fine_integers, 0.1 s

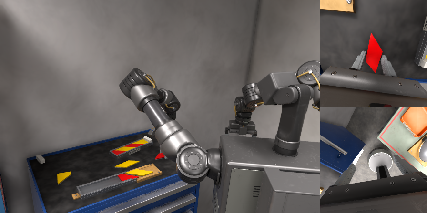R 488 31 1055, 0 0 -100, 0 -100 0, 110. L 497 381 974, 0 0 -100, 86 51 0, 46. Base. Camera -678 300 1657, 93 9 -35, 11 -99 3
48842,3143,105510,31402,7,-2,11000,49720,38138,97419,-15531,-27295,-71,4587,0,0,0

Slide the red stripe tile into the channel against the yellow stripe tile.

48842,3141,105508,31404,7,0,11000,49726,38122,97420,-15538,-27295,-76,3535,-5,-1,-3
